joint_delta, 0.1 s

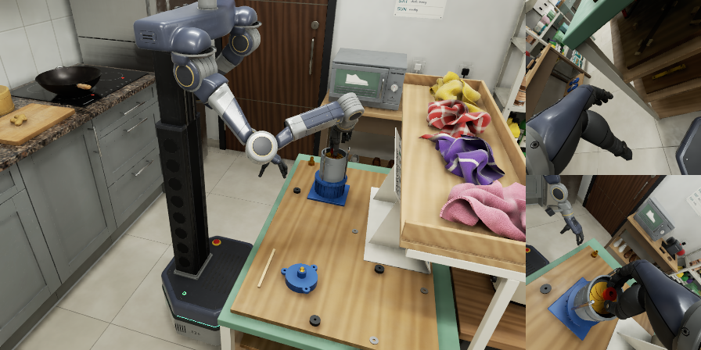R joints 11 53 -48 68 72 -90 -63, 496 13 1005, 0 0 -100, -22 98 0, 20, tips 14 29 125, 24 65 126, 7 64 126, -10 40 66, -21 39 59. L joints 2 -39 12 80 36 -5 -27, 191 289 669, 0 0 -100, -96 -29 0, 96, tips 15 12 123, 21 -106 124, 4 -106 125, -13 -107 122, -28 -104 102. Torso joints 686. Base. Camera 614 -1227 1655, -25 81 -53, 95 31 2

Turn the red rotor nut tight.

R543424496638361576759483t503518494i499491497m499492496r500500497l501500498 B500500500
